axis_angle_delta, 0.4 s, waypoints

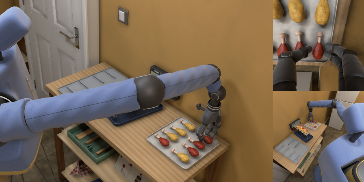R 963 35 34, 0 1 -100, 78 63 1, 39, tips 0 -32 176, 15 30 178, -15 30 178. Base. Camera 501 -1097 1103, 7 81 -58, 100 -5 6

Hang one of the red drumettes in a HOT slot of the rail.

position: -0.1 0.0 -0.9; rotation: 0.71 -0.60 0.38 0.1; gripper: 2.8; thumb: 0.0 0.8 -0.1; index: 0.0 -0.6 -0.1; middle: 0.0 -0.7 -0.1
base: 0.0 0.0 0.0
